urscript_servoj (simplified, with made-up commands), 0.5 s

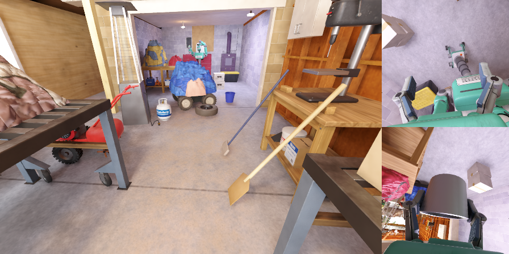R joints 170 23 20 104 -9 -38 154, 527 -205 1296, 49 41 -77, -64 77 0, 80. L joints 161 4 33 52 -15 -114 25, 438 183 1471, 0 0 -100, 0 -100 0, 116. Torso joints 338. Base. Camera 6886 2732 1344, -82 -38 -43, -42 91 -2
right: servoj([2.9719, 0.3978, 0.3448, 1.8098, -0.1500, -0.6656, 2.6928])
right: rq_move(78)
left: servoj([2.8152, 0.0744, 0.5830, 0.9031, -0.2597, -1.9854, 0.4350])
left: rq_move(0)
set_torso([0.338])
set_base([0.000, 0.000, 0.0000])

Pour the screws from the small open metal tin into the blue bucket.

right: servoj([2.9732, 0.4024, 0.3436, 1.8113, -0.1507, -0.6651, 2.6907])
right: rq_move(100)
left: servoj([2.8145, 0.0708, 0.5835, 0.9005, -0.2596, -1.9871, 0.4361])
set_base([-0.004, 0.043, 0.0866])
